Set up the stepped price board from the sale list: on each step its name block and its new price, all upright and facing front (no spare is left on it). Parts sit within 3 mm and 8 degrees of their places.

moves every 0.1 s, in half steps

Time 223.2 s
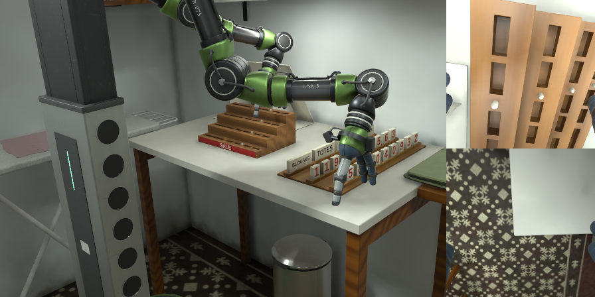C519 R575617493500600500570500572126t500425646i512574647m488574647e504553531 L539606648500600500430500428126t500575645i512426647m488426647e475516638

R497498501 L496496500
L507494492498496495500
L528486483497492489500
L553476474494484478500
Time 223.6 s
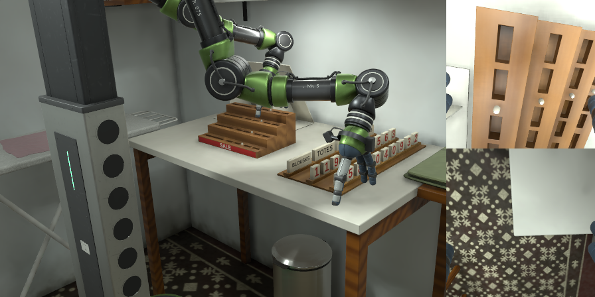C519 R575617493500600500570500572126t500425646i512574647m488574647e504553531 L542605647503600499432501427126t500575645i512426647m488426647e475516638

L580462471493478471500
L597452478491472466500
L607442488492470461500
L609436505491470458500
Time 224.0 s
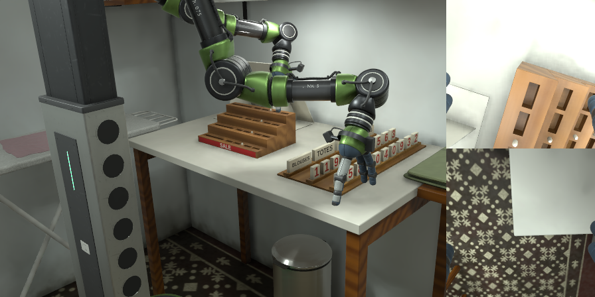C519 R575617493500600500570500572126t500425646i512574647m488574647e504553531 L558598643521598497445510417126t500575645i512426647m488426647e477513638

L605430521491470458500
L597426540491470458500
L590424556491470458500
L573428574488470459500
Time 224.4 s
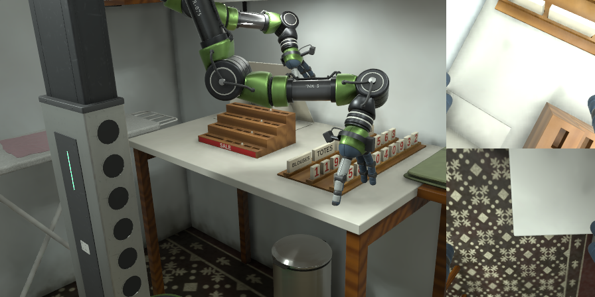C519 R575617493500600500570500572126t500425646i512574647m488574647e504553531 L575586650543590498462516409126t500575645i512426647m488426647e478509641

L558430594485468460500
L534436612484466464500
L515444627481464469500
L492452635479462475500
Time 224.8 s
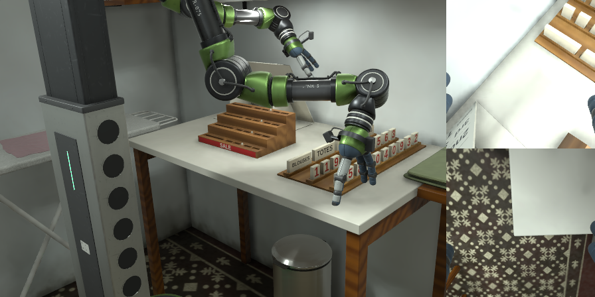C519 R575617493500600500570500572126t500425646i512574647m488574647e504553531 L582577668559581500482512402126t500575645i512426647m488426647e475509649

L478458641478460479500
L461464641476458482500
L451468640473458483500
L440470638472458485500
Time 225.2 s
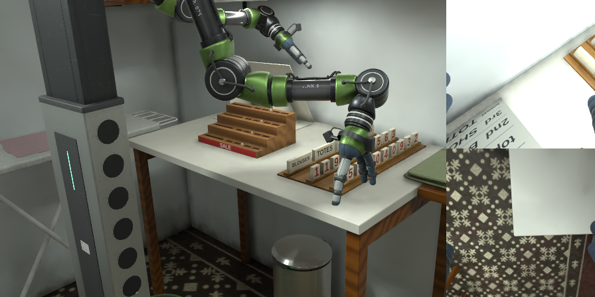C519 R575617493500600500570500572126t500425646i512574647m488574647e504553531 L577571690567575503506499400126t500575645i512426647m488426647e468513658

L431472633471460486500
L424474630472460489500
L419476627472460489500
L412476623471460491500
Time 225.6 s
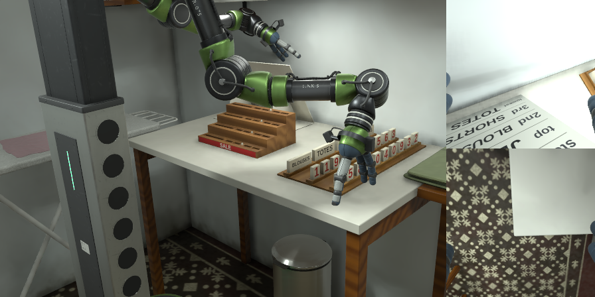C519 R575617493500600500570500572126t500425646i512574647m488574647e505553531 L565567711570571507527483405126t500575645i512426647m488426647e458518666

L407478620471460491500
L401478617471460491500
L399480613471458491500
L396482610473458492500
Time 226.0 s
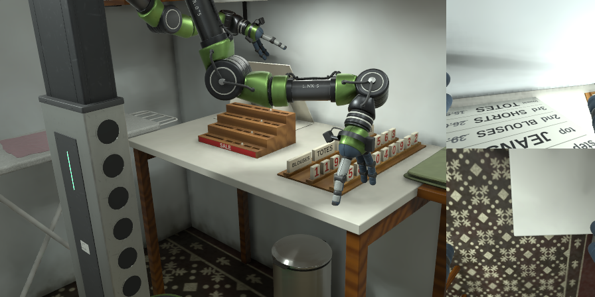C519 R575617493500600500570500572126t500425646i512574647m488574647e505553531 L550564730571569511546466418126t500575645i512426647m488426647e448522672

L393482608473458492500
L390484604474456493500
L389484603474456493500
L391484600476456494500
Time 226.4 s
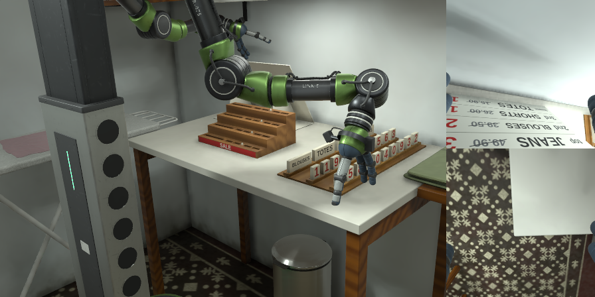C519 R575617493500600500570500572126t500425646i512574647m488574647e505553531 L533561747570569518562453437126t500575645i512426647m488426647e438527674

L391482598476458494500
L402484587478462495500
L418484574481468497500
L443486551488478498500
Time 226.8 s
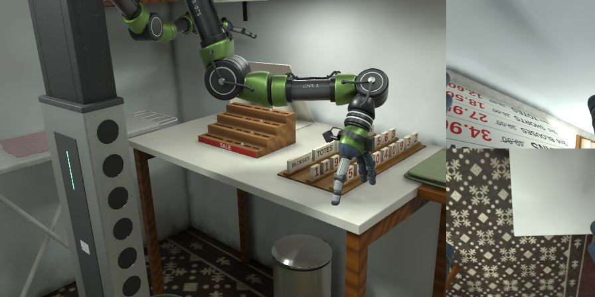C519 R574617493500600500570500572126t500425646i512574647m488574647e505553531 L518559761568570524571445456126t500575645i512426647m488426647e430528677

L467490527
hold
hold
hold
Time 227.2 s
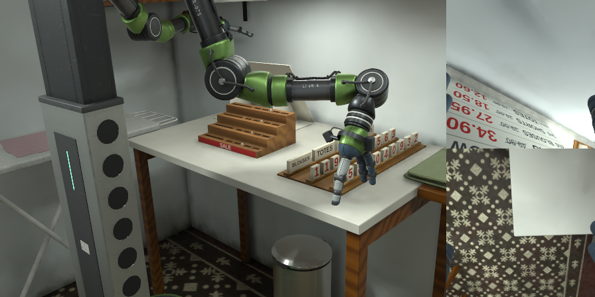C519 R575617493500600500570500572126t500425646i512574647m488574647e505553531 L516558763567570525573444460126t500575645i512426647m488426647e428528678

hold
hold
hold
L495498497
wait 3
R498498504500498500500t500501500i500499500m500499500 L492498498
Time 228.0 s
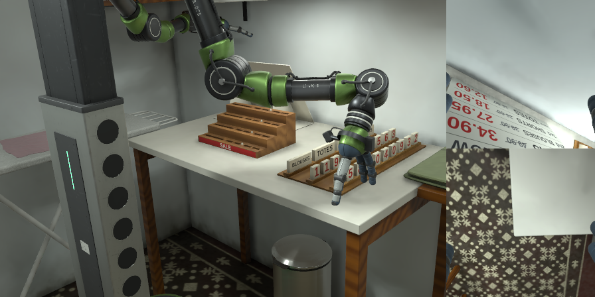C519 R575617493500600500570500572126t500425646i512574647m488574647e505553531 L515558763567570525573444460126t500575645i512426647m488426647e428529678

R498496524502492501500t500509500i500491500m500491500 L474498493504504500500
R499494552502482501500t500512500i500488500m500488500 L449500481511508504500
R498490588504470502500t500511500i500489500m500489500 L422508459519516511500
R497488617505460503500t500510499i500490499m500490499 L406518439525522516500
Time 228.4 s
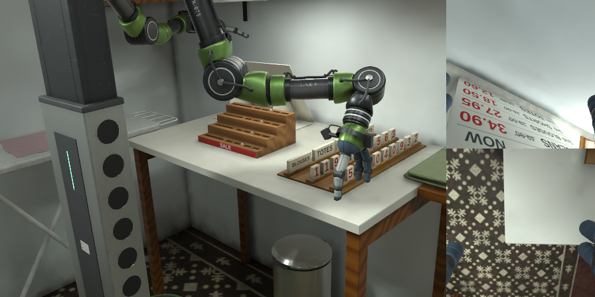C519 R575616499499600501564500577109t500436646i512562647m488562647e502554533 L509559760567570526572448455126t500575645i512426647m488426647e425533675

R497486638506454501500t500511500i500489500m500489500 L402530417527526522500
R497488647506452501500t500511500i500489500m500489500 L406540401528528527500
R498488649506450501500t500512500i500488500m500488500 L417548388527528531500
R498488649506448501500t500511500i500489500m500489500 L425552383525528534500
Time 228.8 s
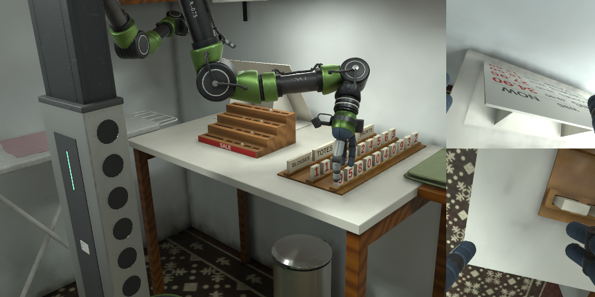C519 R574614522498600503542499591083t500449646i512549647m488549647e497556538 L495564746561574528570466438126t500575645i512426647m488426647e417543662

R495488650508448502500t500511500i500489500m500489500 L434554379521526537500
R495486650507448499500t500511500i500488500m500488500 L440558376520526538500
R492486651507448499500t500512500i500488500m500488500 L448562375520526538500
R492484651506450501500t500512500i500488500m500488500 L450566375517528539500
